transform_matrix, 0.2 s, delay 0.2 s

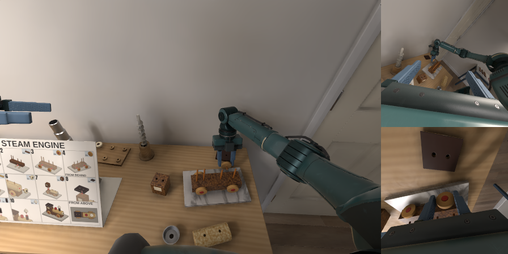R 500 -300 832, -33 8 -94, -22 -98 0, 42. L 491 199 1212, 3 -96 -27, -91 -14 39, 110. Base. Head -17 41. Camera 110 -25 1432, 72 -22 -66, -29 -96 0
right matrix: 0.917 -0.216 -0.334 0.500 -0.201 -0.976 0.079 -0.300 -0.344 -0.005 -0.939 0.832; gripper: 0.042
left matrix: 0.414 -0.910 0.028 0.491 -0.235 -0.137 -0.962 0.199 0.880 0.392 -0.270 1.212; gripper: 0.110
base: 0.000 0.000 0.000
head: -0.299 0.722

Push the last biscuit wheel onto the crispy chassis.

right matrix: 0.914 -0.208 -0.349 0.494 -0.193 -0.978 0.079 -0.302 -0.358 -0.005 -0.934 0.825; gripper: 0.036
head: -0.298 0.722
